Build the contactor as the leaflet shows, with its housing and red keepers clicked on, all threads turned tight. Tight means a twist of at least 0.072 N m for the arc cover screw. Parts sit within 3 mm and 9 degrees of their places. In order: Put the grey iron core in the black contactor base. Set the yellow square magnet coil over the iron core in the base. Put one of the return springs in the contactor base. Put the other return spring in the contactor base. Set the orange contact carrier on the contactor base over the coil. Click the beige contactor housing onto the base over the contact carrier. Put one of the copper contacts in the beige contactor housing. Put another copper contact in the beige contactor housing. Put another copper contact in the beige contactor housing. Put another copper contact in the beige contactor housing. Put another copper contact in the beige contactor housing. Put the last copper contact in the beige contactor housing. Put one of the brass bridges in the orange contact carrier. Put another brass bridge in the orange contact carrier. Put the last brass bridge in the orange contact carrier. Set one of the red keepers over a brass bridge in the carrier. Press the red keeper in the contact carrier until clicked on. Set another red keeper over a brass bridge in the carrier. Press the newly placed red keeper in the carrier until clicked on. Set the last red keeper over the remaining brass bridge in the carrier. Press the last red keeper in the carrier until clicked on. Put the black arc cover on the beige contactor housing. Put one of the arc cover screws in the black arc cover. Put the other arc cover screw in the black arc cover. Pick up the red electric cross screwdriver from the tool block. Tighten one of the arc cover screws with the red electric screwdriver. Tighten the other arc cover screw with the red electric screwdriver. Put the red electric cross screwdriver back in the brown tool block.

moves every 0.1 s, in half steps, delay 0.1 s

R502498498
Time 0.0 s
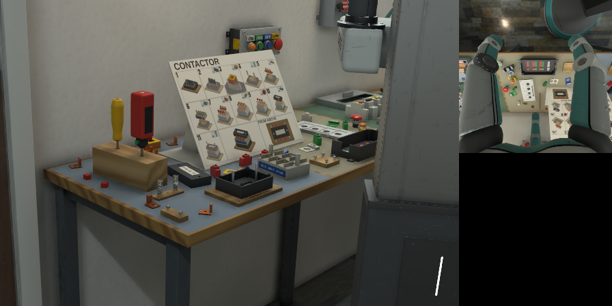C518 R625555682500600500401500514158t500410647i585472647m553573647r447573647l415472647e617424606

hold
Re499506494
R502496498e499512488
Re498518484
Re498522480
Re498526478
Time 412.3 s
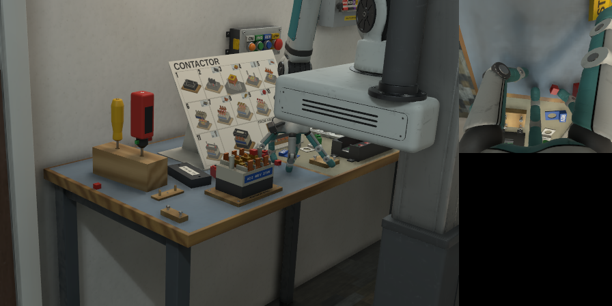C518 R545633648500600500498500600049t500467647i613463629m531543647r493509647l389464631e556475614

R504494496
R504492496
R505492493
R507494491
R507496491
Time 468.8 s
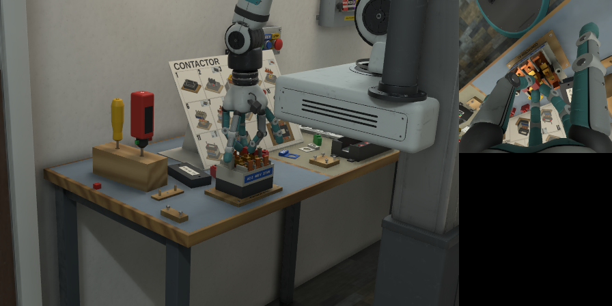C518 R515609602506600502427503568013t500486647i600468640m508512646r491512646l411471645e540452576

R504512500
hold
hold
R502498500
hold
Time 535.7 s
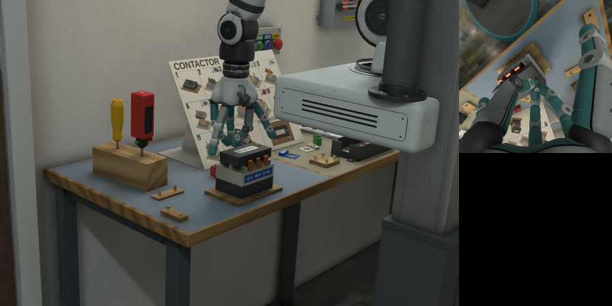C518 R506603593500600500427500569002t500492646i599468640m506508646r494506645l400468640e542448569

Ri499501501l499499499
Ri497501502l501500501
Rl503501502
Ri497501502
Ri497501502l503501502
Ri497501502l503501502
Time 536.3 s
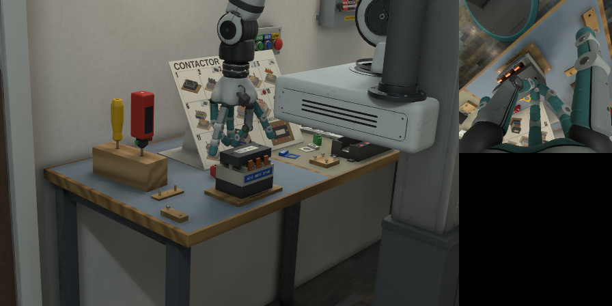C518 R506603593500600500427500569002t500492646i595469643m506508646r494506645l403469642e542448569

Ri497501502l503501502
Ri497501502l503501502
Ri497501502l503501502
Ri497501502l503501502
hold
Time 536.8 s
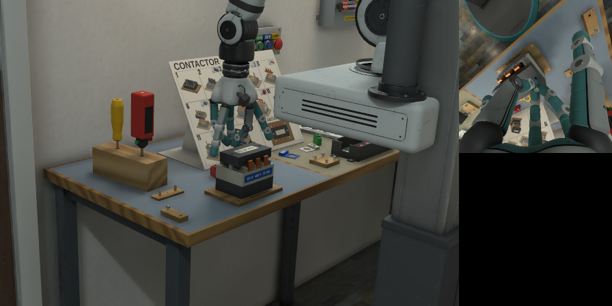C518 R506603593500600500427500569002t500492646i591470646m506508646r494506645l407470644e542448569

hold
Ri475508509l525508510
Ri475508509l525508510
Ri474508507l526508508
Ri474509503l526508505
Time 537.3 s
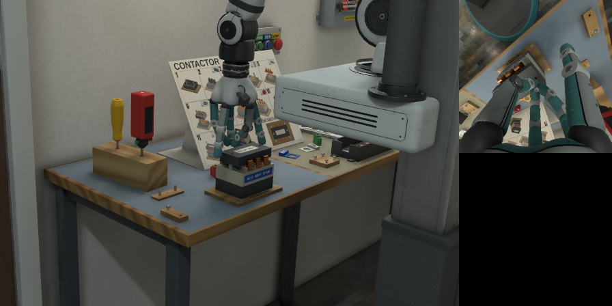C518 R506603593500600500427500569002t500492646i569477654m506508646r494506645l428477654e542448569

Ri474509501l527509503
Ri474509499l527509500
hold
hold
hold
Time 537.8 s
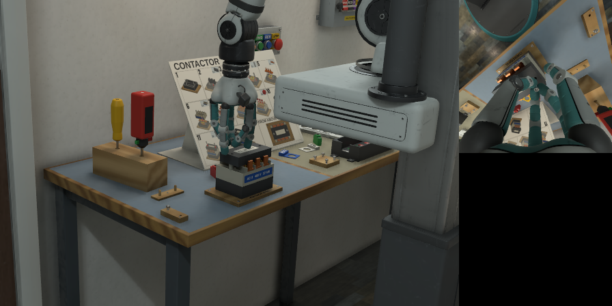C518 R506603593500600500427500569002t500492646i535489655m505508646r494506645l464488657e542448569

hold
hold
hold
hold
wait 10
Ri510496499l489497499
